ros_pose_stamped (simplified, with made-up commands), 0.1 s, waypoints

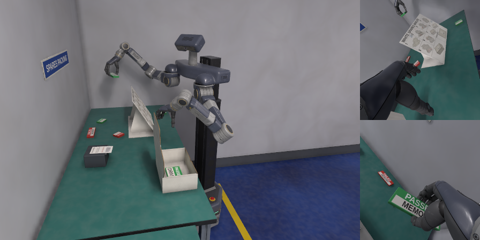R 450 -494 1179, 5 9 -100, 100 7 5, 40, tips 15 18 124, 21 73 125, 4 73 125, -12 73 121, -28 70 109. L 339 214 1019, 6 -20 -98, -25 94 -21, 91, tips 15 6 125, 21 -100 125, 4 -100 125, -13 -101 121, -28 -99 105. Base. Camera 921 1375 1552, -46 -80 -38, -87 50 1
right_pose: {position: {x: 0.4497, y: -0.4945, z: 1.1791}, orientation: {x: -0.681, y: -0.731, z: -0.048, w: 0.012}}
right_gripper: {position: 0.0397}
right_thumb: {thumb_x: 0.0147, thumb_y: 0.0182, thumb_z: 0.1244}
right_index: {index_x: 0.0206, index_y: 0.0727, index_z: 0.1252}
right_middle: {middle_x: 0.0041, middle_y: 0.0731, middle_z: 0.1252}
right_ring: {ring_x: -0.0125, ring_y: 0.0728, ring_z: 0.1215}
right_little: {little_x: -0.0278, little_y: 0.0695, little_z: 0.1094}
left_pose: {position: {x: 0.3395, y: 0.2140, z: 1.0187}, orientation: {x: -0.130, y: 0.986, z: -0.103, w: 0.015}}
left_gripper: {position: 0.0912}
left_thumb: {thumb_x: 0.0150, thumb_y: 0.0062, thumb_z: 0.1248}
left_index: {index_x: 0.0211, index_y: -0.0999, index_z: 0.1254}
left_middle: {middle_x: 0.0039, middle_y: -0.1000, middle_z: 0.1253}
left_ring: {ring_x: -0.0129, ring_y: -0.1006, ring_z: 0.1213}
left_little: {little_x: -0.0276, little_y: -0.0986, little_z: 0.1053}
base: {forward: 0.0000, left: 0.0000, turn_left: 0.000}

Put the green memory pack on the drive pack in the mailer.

right_pose: {position: {x: 0.4423, y: -0.3866, z: 1.2191}, orientation: {x: -0.559, y: -0.826, z: -0.065, w: 0.007}}
right_gripper: {position: 0.0256}
right_thumb: {thumb_x: 0.0144, thumb_y: 0.0413, thumb_z: 0.1194}
right_index: {index_x: 0.0202, index_y: 0.0599, index_z: 0.1222}
right_middle: {middle_x: 0.0039, middle_y: 0.0668, middle_z: 0.1230}
right_ring: {ring_x: -0.0121, ring_y: 0.0689, ring_z: 0.1207}
right_little: {little_x: -0.0277, little_y: 0.0700, little_z: 0.1094}
left_pose: {position: {x: 0.3391, y: 0.2139, z: 1.0191}, orientation: {x: -0.133, y: 0.986, z: -0.100, w: 0.012}}
left_gripper: {position: 0.0919}
left_index: {index_x: 0.0211, index_y: -0.1006, index_z: 0.1253}
left_middle: {middle_x: 0.0042, middle_y: -0.1006, middle_z: 0.1252}
left_ring: {ring_x: -0.0129, ring_y: -0.1014, ring_z: 0.1213}
left_little: {little_x: -0.0280, little_y: -0.1000, little_z: 0.1046}
